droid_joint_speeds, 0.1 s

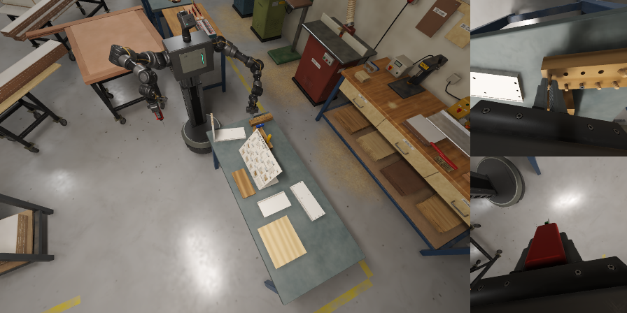R joints 144 40 -144 96 -73 38 -129, 505 -421 497, -1 1 -100, 99 -15 -1, 42. L joints 50 50 -72 86 -52 -23 84, 554 358 74, 31 -15 -94, 44 90 0, 6. Torso joints 865. Base. Camera 1546 -411 1575, -41 25 -88, 47 88 4

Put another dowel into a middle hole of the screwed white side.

[-0.02, -0.01, -0.01, -0.03, 0.01, 0.01, -0.02, 0.71, 0.24, -0.09, 0.07, 0.17, -0.40, 0.04, 0.17, 1.00, 0.000, 0.000, 0.000, 0.00]
